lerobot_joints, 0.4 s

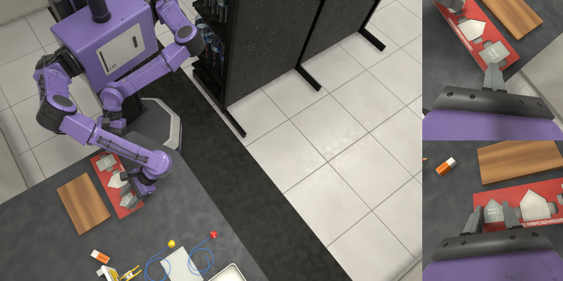R joints 120 23 34 81 63 113 105, 550 -347 28, -15 -68 -71, -98 21 0, 43. L joints 104 -11 76 101 -110 -59 -88, 349 -273 30, 39 -60 -70, -84 -55 0, 0. Torso joints 650. Camera 969 -377 1153, -30 32 -90, 70 71 2
{"right_j1.pos": 120.4, "right_j2.pos": 22.7, "right_j3.pos": 34.4, "right_j4.pos": 80.7, "right_j5.pos": 63.3, "right_j6.pos": 113.4, "right_j7.pos": 104.8, "right_grip.pos": 46, "left_j1.pos": 103.9, "left_j2.pos": -11.0, "left_j3.pos": 76.3, "left_j4.pos": 100.8, "left_j5.pos": -110.1, "left_j6.pos": -58.7, "left_j7.pos": -88.4, "left_grip.pos": 0, "t1.pos": 650.0}

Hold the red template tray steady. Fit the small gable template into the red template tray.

{"right_j1.pos": 120.4, "right_j2.pos": 22.7, "right_j3.pos": 34.4, "right_j4.pos": 80.5, "right_j5.pos": 63.3, "right_j6.pos": 113.3, "right_j7.pos": 104.7, "right_grip.pos": 62, "left_j1.pos": 103.7, "left_j2.pos": -11.3, "left_j3.pos": 76.1, "left_j4.pos": 100.4, "left_j5.pos": -109.8, "left_j6.pos": -58.5, "left_j7.pos": -88.8, "left_grip.pos": 0, "t1.pos": 649.6}
